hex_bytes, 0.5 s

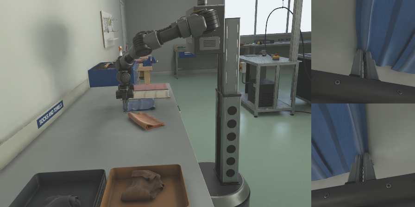R -234 482 1829, -1 100 0, -100 -1 -3, 4. L -221 483 1633, 0 100 0, 100 0 3, 4. Base. Camera 1321, -1 27 96, 100 5 0

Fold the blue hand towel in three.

7F76C86877A88007E8FFF7FD91D6A986F801801FFF800800800
